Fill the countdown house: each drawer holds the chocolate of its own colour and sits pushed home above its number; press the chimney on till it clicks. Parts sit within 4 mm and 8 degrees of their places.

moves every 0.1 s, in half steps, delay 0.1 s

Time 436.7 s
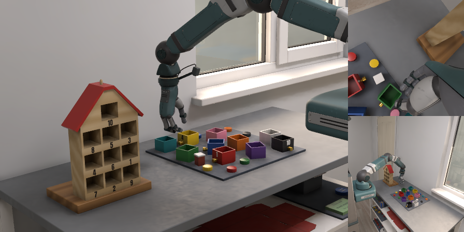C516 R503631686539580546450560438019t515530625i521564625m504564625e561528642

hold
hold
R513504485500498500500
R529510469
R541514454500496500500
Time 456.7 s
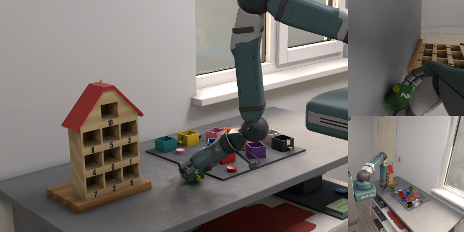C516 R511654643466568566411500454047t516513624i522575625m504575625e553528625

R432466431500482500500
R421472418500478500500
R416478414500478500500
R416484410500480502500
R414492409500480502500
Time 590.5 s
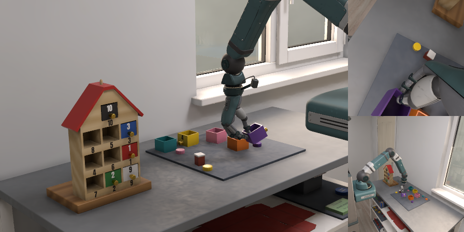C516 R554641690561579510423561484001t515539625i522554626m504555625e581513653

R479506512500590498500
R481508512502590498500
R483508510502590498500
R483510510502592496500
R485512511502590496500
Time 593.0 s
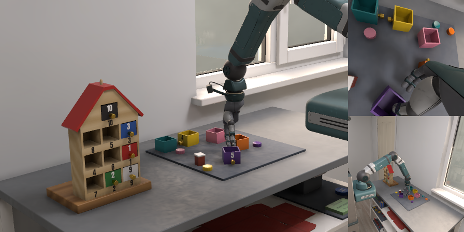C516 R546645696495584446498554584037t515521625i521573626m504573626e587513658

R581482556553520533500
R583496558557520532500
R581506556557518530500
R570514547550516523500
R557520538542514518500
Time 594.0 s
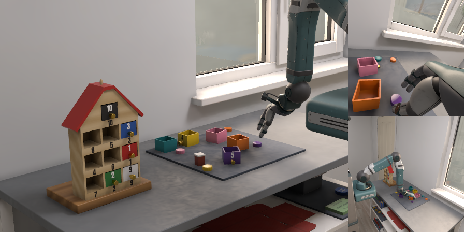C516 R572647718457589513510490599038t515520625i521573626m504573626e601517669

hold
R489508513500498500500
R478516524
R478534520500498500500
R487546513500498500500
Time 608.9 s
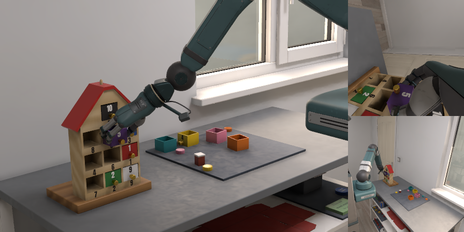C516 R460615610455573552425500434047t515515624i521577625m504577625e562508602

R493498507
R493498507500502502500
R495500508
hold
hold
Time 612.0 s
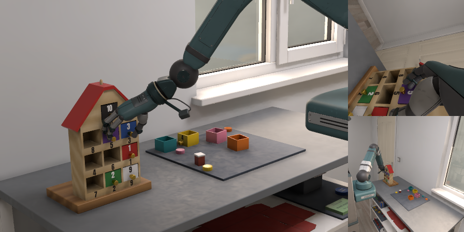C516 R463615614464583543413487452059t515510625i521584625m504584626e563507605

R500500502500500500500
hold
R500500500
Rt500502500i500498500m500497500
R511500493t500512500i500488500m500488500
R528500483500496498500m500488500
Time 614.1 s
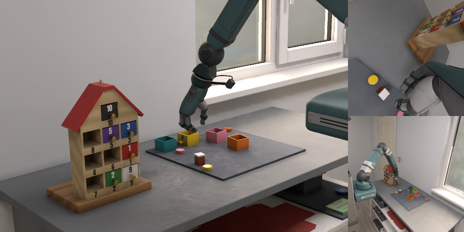C516 R520628676526583549420547463019t515530624i521564625m504564626e576503636

R570536611488508477500
R570538611486508477500
R570538607484508478500
R561538594486506483500
R549536577489506489500
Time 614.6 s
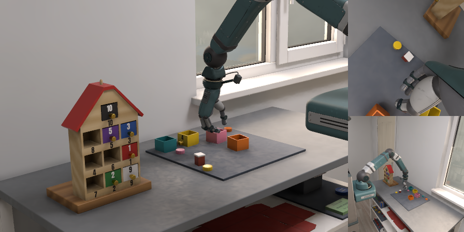C516 R537637702546581537428558462019t515530624i521564625m504564626e577516652

R533528551493504493500
R520522526494502495500
R507512511
hold
R500500500
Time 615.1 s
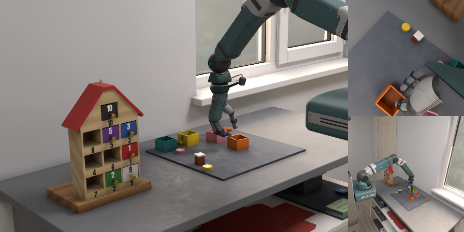C516 R545644714552580530431560460019t515530624i521564625m504564626e578527661

hold
hold
R500498498
R502496496
R502516498
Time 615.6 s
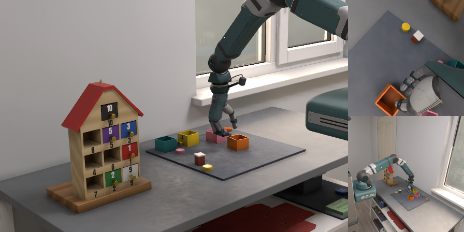C516 R546643713552580530431560460019t515530624i521564625m504564626e579526661

R502546500
R500552500
R500538500
R500520500
hold
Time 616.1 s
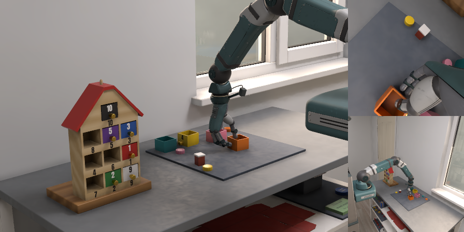C516 R546653713552580530431560460019t515530624i521564625m504564626e577533663

hold
Rt500501500i500498500m500496499
Rt500504500i500496500m500494499
Ri500496500
Rt500504500i500496500m500495500
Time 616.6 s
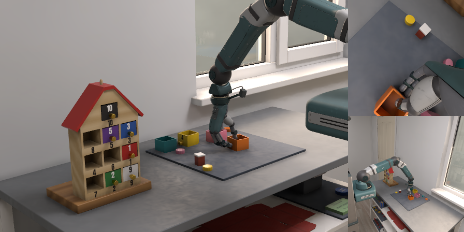C516 R546653713552580530431560460012t515533624i521560625m504559625e577533663

Rt500503500i500495500m500496500
Rt500503500m500496500
Rt500504500i500495500m500495500
Rt500499500i501500500m500495500
Rt500501500i500499500m500500499
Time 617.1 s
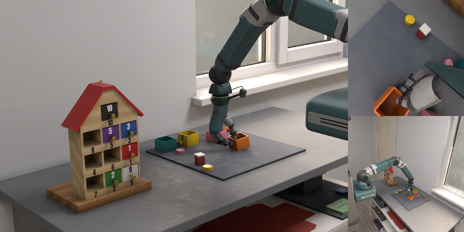C516 R546653713552580530431560460004t515536624i521555626m504554625e577533663

Ri500499499
Rt500503500i500498500m500501500
R500488500
R500470500
R500452500t500502499i499497499m500498500
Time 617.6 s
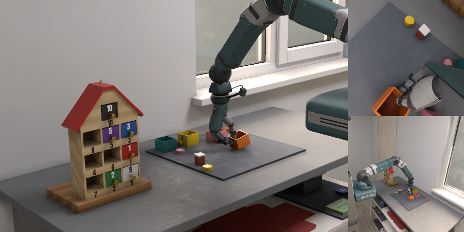C516 R546652713552580530431560460003t515537625i521555626m504554625e577532663

R500438500
R500446498500500500500t500502499
R500464500
R500482500
hold
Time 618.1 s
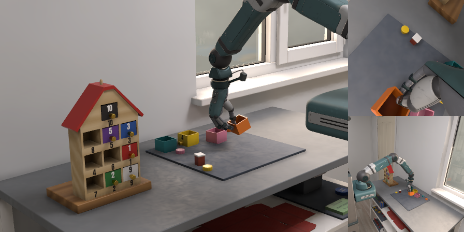C516 R546639713552580530431560460002t515537624i521554625m504553625e579523660

hold
R500502498500514500500
R501502494500532500500
R501502490500554500500
R501502486500572500500
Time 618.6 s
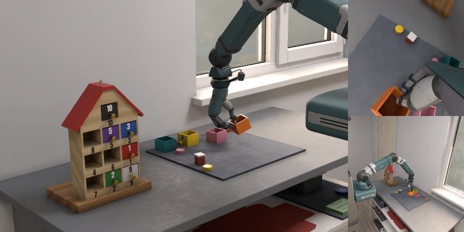C516 R546639712558580517423560477001t515537624i521554625m504553625e580523660

R504502484500582500500
R505502484500588500500
R505502484500590500500
R508502483500590500500
R510504481500590500500
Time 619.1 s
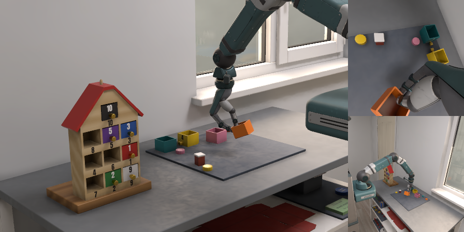C516 R547640706554580474428560534001t515537624i521554625m504553625e581522661

R510502483500590500500
R510502481500590500500
R510504479500590500500
R512506479500588500500
R512506477500588500500
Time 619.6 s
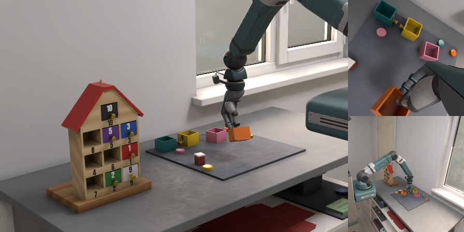C516 R548641699512580441484560578001t515537624i521554625m504553625e585516660

R512506475500588498500
R513506473498586498500
R511506473500586498500
R511508471500584498500
R509510471500582498500
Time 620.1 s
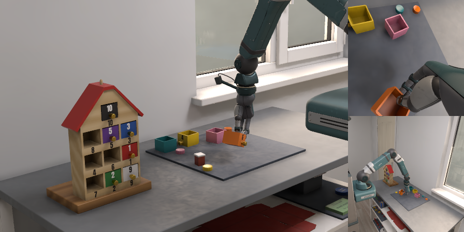C516 R550643692469580448542560568001t515537624i521554625m504553625e587512657

R509514469500582498500
R509516469500580498500
R507518471500576498500
R504524474500566498500
R504530478500552500500
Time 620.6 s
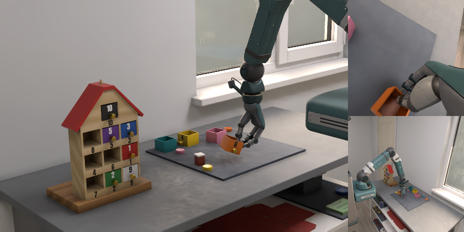C516 R551648685442580485578560518001t515537624i521554625m504553625e585510654

R501528488500530500500
R503524494500514500500i500499500
R502516498t500501500
R500508500t500499500i500501500m500501500
Rt500497500i500503500m500504500
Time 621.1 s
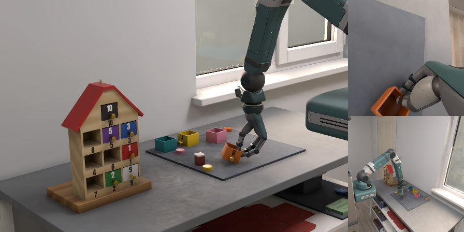C516 R551653684441580494580560506002t515536624i521554626m504553625e582513654

Rt500495500i500506500m500506500
Rt500490500i500512500m500512500
Rm500510500
Rt500496500
hold
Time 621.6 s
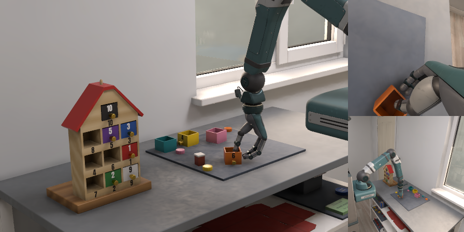C516 R551654684441580494580559506024t515527624i521566625m504566625e582513655

R500496500t500496500i500505500m500505500
R501482506502498502500t500494500i500507500m500507500
R500466516504494504500t500494500
R501456548511482509500
R502456583521470514500
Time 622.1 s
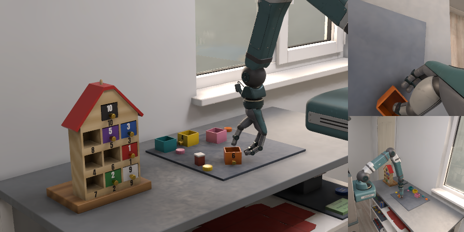C516 R551648686439579494579561511036t515521624i521573625m504572625e584510654

R502464605529462513500
R501474613533458511500
R501482613537456508500
R501488615540454502500
R501494615542454498500
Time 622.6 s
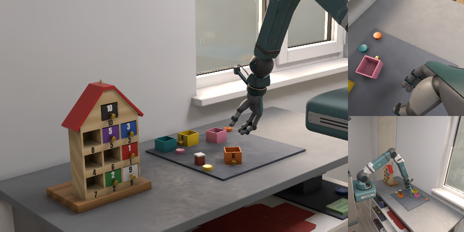C516 R551640718436576492557555560038t515520624i521573625m504573625e594511661

R503498613545456494500
R501502613545456490500
R502506611546456486500
R502512611548458482500
R502514605548462480500
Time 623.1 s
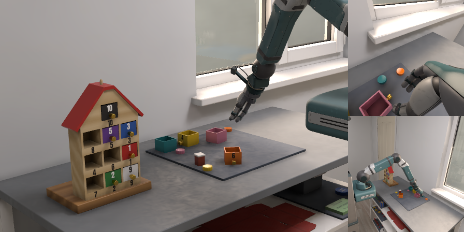C516 R551641745445584498531523592038t515520624i521573625m504573625e596521669

R499518590542468482500
R499520570534476485500
R502520544521486490500
R502518522511494495500
R501512508506498499500
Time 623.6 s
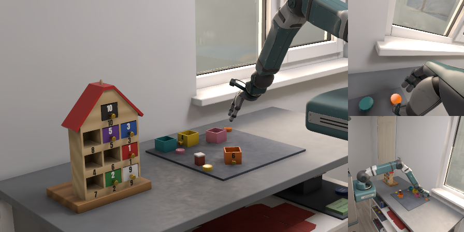C516 R551646765457590512509491599038t515520624i521573625m504573625e597537677

hold
R500502498500500500500
hold
hold
R489506513
R476516522500498500500
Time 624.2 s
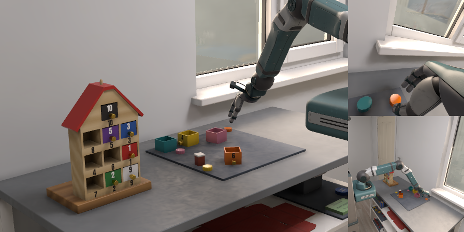C516 R551647766457589513509490599038t515520624i521573625m504573625e596539677

R476534520
R485546513
R493540507
R500528502t500506500i500495500m500495500
R502514500
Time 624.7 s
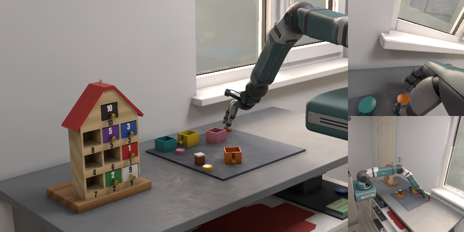C516 R547656770457589512508490599038t515521624i521573625m504573625e594550679

Ri500495500m500495500
Rt500501500i500499500m500499500
R500500500t501505499i500496499m500498499
hold
R500498500
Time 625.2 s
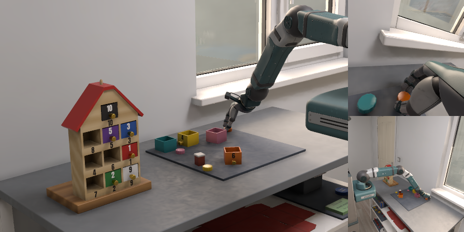C516 R547657770457589512508490599025t515527624i521567625m504568625e595551679

R500482496m500498500
R499466486500498500500t499502500
R496452453500496500500m500497499
R495448421500494500500t499503500i500499500
R496452399500492500500m500496499
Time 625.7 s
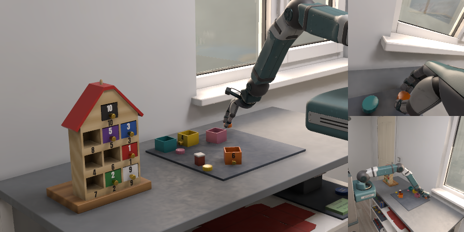C516 R547649763457589512506490599023t515528624i521565625m504568625e594537675

R493464387498490500500t500504499
R491474381498490500500i500499500
R491480379498488500500
R492486377498488500500
R490490374498486500500
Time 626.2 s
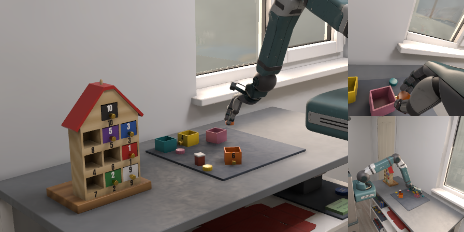C516 R546641732456589508497489599022t515529624i521563625m504568625e591518665

R490496374498486500500
R490500376498484500500
R489506378500484500500
R489510380500482500500
R490512397498484500500
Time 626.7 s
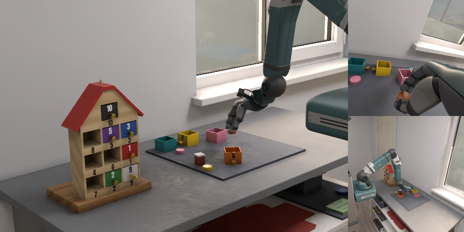C516 R545641699455589502484489598022t516529624i521563624m504568625e585512656

R492514419498488500500
R493516447498492500500
R495514471498494500500
hold
R498502496
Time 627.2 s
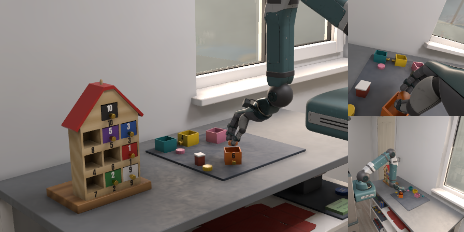C516 R543644684455590498475490596022t516529624i521563624m504568625e581513654

hold
Rt498503499m501496499
R500502500
R500506498
R498512498
